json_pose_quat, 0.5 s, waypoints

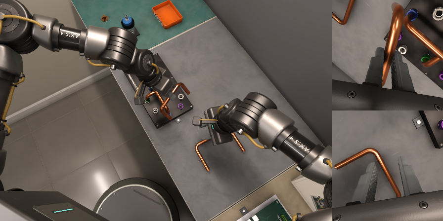R 500 -134 981, -8 28 -96, 77 63 12, 32. L 555 26 1017, 10 -42 -90, 24 89 -39, 13. Base. Camera 271 -113 1745, 30 16 -94, 44 -90 -2
{"right": {"position": [0.500, -0.134, 0.981], "rotation": [0.094, -0.415, -0.898, -0.111], "gripper": 0.032}, "left": {"position": [0.555, 0.026, 1.017], "rotation": [0.077, 0.105, 0.969, -0.210], "gripper": 0.013}, "base": [0.000, 0.000, 0.000]}

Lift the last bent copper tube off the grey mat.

{"right": {"position": [0.514, -0.161, 0.941], "rotation": [0.004, -0.316, -0.949, -0.011]}, "left": {"position": [0.573, 0.041, 0.993], "rotation": [0.003, 0.282, 0.959, -0.010], "gripper": 0.000}}
